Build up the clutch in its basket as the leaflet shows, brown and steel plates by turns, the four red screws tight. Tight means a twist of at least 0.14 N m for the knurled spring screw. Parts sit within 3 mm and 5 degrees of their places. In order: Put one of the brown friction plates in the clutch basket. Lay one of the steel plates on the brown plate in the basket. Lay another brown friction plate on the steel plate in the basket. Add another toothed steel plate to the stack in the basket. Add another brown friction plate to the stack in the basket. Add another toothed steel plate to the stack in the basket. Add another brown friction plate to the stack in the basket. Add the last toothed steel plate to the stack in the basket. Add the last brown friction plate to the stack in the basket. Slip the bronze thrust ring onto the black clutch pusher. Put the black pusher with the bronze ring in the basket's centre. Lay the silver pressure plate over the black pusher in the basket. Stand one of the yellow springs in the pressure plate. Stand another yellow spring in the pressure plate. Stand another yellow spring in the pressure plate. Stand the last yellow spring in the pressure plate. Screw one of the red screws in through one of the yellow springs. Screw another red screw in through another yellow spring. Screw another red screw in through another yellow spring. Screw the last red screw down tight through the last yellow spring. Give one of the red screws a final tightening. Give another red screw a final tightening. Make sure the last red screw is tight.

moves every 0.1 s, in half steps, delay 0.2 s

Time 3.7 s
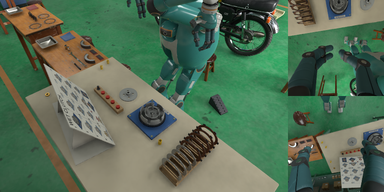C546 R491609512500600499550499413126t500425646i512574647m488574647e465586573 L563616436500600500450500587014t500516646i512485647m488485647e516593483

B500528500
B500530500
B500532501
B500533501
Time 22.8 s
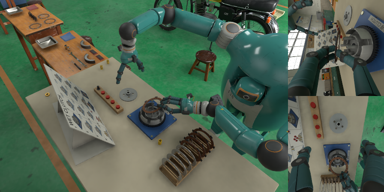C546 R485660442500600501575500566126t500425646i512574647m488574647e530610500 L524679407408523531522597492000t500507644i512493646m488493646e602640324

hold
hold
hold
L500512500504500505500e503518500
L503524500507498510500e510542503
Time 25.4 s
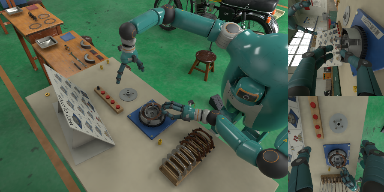C546 R485660442500600501575500566126t500425646i512574647m488574647e530611500 L528687406406515531514599497018t500520646i512485647m488485646e608653323

L497456442500468450500t500497499e479396488
L497474417506466445500e501402474
L497480402511466444500e514406469
L496482398511466444500e520410473
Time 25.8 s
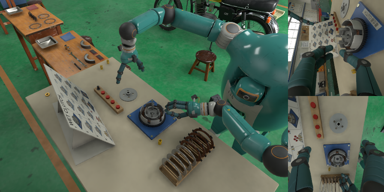C546 R485659442500600501575500566126t500425646i512574647m488574647e530611500 L531680398408536516537593501015t500517646i512485647m488485646e605639320

L494482399511464444500e522416479
L495482401511464444500e519426486
L495484401512466446500e514442492
L494484399512466446500
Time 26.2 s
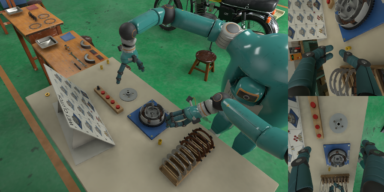C546 R485659442500600501575500566126t500425646i512574647m488574647e530610500 L531676376428569500567571521014t500516645i512485647m488485646e610620314

L494482399511466444500
L495484401511466444500
L496486408512468449500
L495490416510470453500
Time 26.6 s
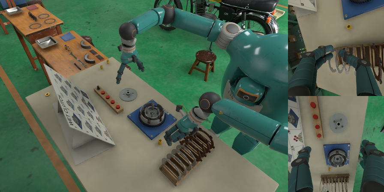C546 R485659442500600501575500566126t500425646i512574647m488574647e530611501 L530673354461592494581538545014t500516645i512485647m488485646e611610313

L496502441510476463500
L499514468509482476500
L500514487506488488500
L500506497
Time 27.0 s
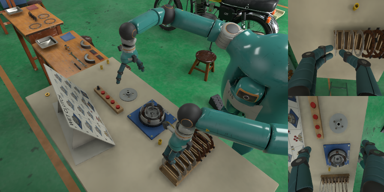C546 R485659442500600501575500566126t500425646i512574647m488574647e530611500 L530671338495600498577505564014t500516645i512485647m488485646e605611319

hold
hold
hold
hold
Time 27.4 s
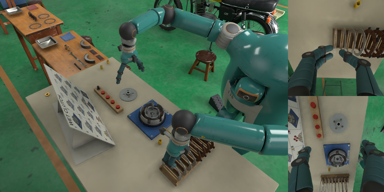C546 R485659442500600501575500566126t500425646i512574647m488574647e530611500 L531673336500600501574499568014t500516645i512485647m488485646e603613321

L496516501
L493532500501502502500
L494540502501502502500
L497536502
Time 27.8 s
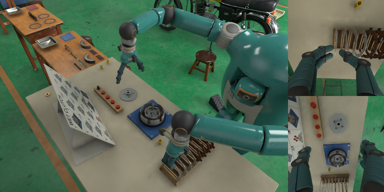C546 R485659442500600501575500566126t500425646i512574647m488574647e530611500 L530675336500600501574499568014t500516645i512485647m488485646e603614321

L498522501
L500508500
hold
hold
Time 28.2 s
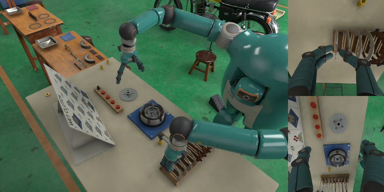C546 R485660442500600501575500566126t500425646i512574647m488574647e530611500 L529681336499600502574500567014t500516645i512485647m488485646e603618321

Lt500496500i500504500m500504500
Lt500495500i500505500
Lt500495500i500505500m500504500
Lt500495500i500505500m500505500
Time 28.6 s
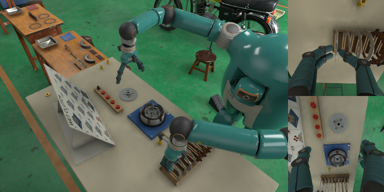C546 R485659442500600501575500566126t500425646i512574647m488574647e530611501 L529681336499600502574500567011t500515645i512486647m488486646e603618321

Lt500495500i500505500
Lt500495500i500505500m500505500
Lt500496500i500505500m500505500
Lt500495497i500505498m500504498
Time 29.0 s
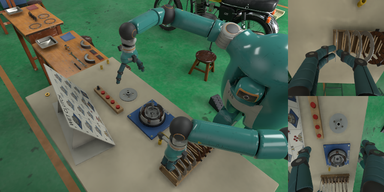C546 R485659442500600501575500566126t500425646i512574647m488574647e530611501 L529681336499600502574500567000t500509646i512492647m488491647e603618321

Lt500484491i500513493m500512494
Lt500474483i500520488m500519489
L500496500t500472481i500522487m500520488
L500480500t500473482m500521489
L500458500500500503500t500473483e504472499
L500432503496506508500e512454496
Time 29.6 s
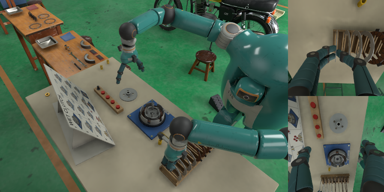C546 R485660442500600501575500566126t500425646i512574647m488574647e530611500 L529681336499600501574500567000t500506644i512494646m488494646e603618321

L500416507491514514500
L502422523485524526500
L501442542480532537500
L499470566484536545500
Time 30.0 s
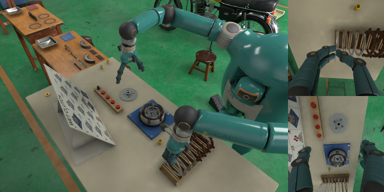C546 R485659442500600500575500566126t500425646i512574647m488574647e530610500 L529668337493600498577507563000t500506644i512494646m488494646e605609320

L499498586488536547500
L499518598492534546500
L500526603495534546500e502516493
L498530604495534546500
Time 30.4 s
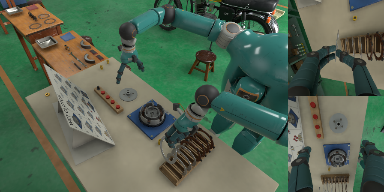C546 R485660442500600501575500566126t500425646i512574647m488574647e530610500 L528660350461592491583539541000t500506644i512494646m488494646e612604314

L498528604495534546500
L498530604495534546500
L497530602495532546500
L495530604495534546500e471582524
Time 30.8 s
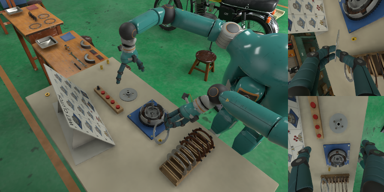C546 R485659442500600501575500566126t500425646i512574647m488574647e530610500 L527666372432573499572567519000t500506644i512494646m488494646e611610314

L496528601496534548500e473586528
L497530595496532548500e482594529
L497532582496530545500
L497532552499524536500
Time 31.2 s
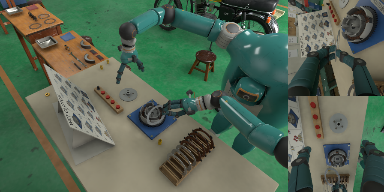C546 R485660442500600501575500566126t500425646i512574647m488574647e530611500 L526672394413547515547588500000t500506644i512494646m488494646e605627319

L500536523502518523500
L499522506502510513500
L500508500
hold
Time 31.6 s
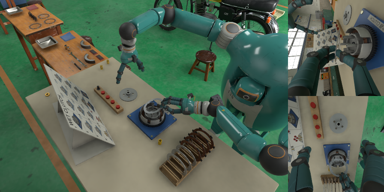C546 R485660442500600501575500566126t500425646i512574647m488574647e530611500 L525679406408524531523597493000t500506644i512494646m488493646e605645322

hold
hold
L498512501504496505500t500475484i500522488m500522488
L495524504504492509500
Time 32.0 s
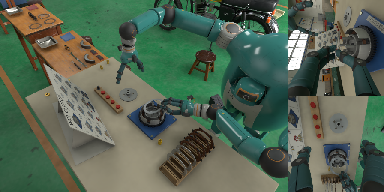C546 R485659442500600501575500566126t500425646i512574647m488574647e530611500 L525680407408522532521598493000t500506644i512494646m488493646e606647322

L496532505504494509500e506546518
L498528504505496506500
L500526503502498503500
L500522500
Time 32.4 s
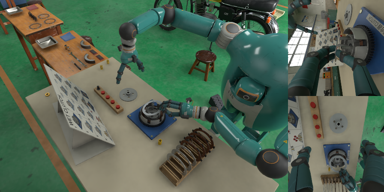C546 R485660442500600501575500566126t500425646i512574647m488574647e530611500 L524685407406516529516599496000t500506644i512494646m488494646e607654324

L500514500
hold
hold
L500500500t500480489i500517491m500517491
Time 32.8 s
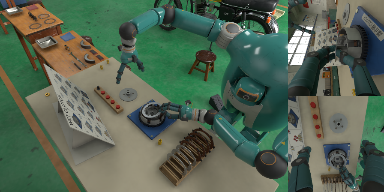C546 R485659442500600501575500566126t500425646i512574647m488574647e530611500 L524689407405516528515599497000t500506644i512494646m488493646e609659326

L500498500t500493497i500506498m500506498
Lt500501500i500499500m500499500
L499496498t500502500i500498500m500498500
L499496498t500503499i500497499m500497499
L498496501t500504499i500497499m500496499
L500496500t500507500i500494500m500494500
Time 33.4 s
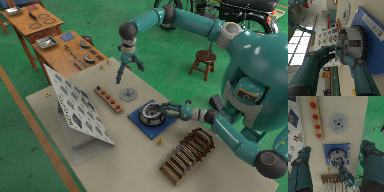C546 R485660442500600501575500566126t500425646i512574647m488574647e530611500 L524688407405516528515599497000t500508645i512492647m488491647e609659326

L502494499t500508501
L506496498t500508502
L514496495t500507501
L528496491t500505501i500499500e511496484
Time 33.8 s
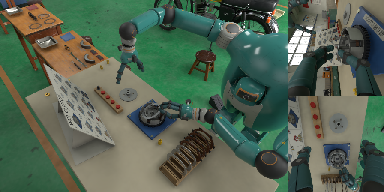C546 R485659442500600501575500566126t500425646i512574647m488574647e530611500 L524687407405516528515599497012t500515644i512486646m488486646e609658325

L541492482502496496500t500500501e515490476
L540482457505482474500t500497500e507462470
L532474433510470450500t500496500e496426465
L529466423510464437500e490404467
